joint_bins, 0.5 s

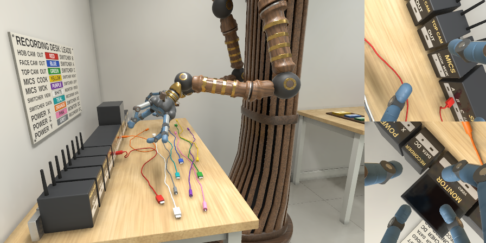R joints -24 -28 7 114 -52 -44 -31, 553 -285 169, 83 -33 -44, 31 94 -12, 87, tips 0 -58 179, 47 0 179, 0 48 179, -48 0 179. L joints -49 -21 34 117 -23 -66 -128, 596 327 181, 66 34 -67, 59 33 74, 84, tips 0 58 179, 146 0 157, 0 -45 176, -143 0 161. Torso joints 599. Base. Camera 556 1164 436, -14 -96 -25, -99 15 -3

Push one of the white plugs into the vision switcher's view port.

114 121 118 121 65 163 139 57 128 145 127 118 128 127 128 117 127 139 128 127 149 146 137 123 141 107 160 54 128 112 116 128 128 128 128 141 121 128 128 128 128 128 128 128
